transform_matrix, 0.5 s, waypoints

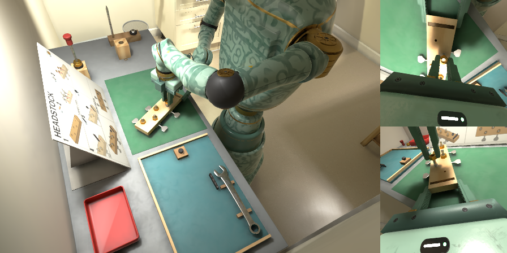R 354 -64 25, 80 50 -34, 53 -85 0, 63. L 417 -9 72, 0 1 -100, -44 90 1, 18. Base. Camera 642 603 751, -29 -54 -79, -90 42 5
right matrix: 0.291 0.530 0.796 0.354 0.181 -0.848 0.499 -0.064 0.939 -0.001 -0.343 0.025; gripper: 0.063
left matrix: -0.896 -0.444 0.004 0.417 -0.444 0.896 0.008 -0.009 -0.007 0.005 -1.000 0.072; gripper: 0.018
base: 0.000 0.000 0.000

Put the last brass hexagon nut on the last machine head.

right matrix: 0.290 0.530 0.797 0.354 0.181 -0.848 0.498 -0.064 0.940 0.000 -0.342 0.024; gripper: 0.053
left matrix: -0.896 -0.445 0.004 0.417 -0.445 0.896 0.007 -0.009 -0.007 0.004 -1.000 0.060; gripper: 0.000
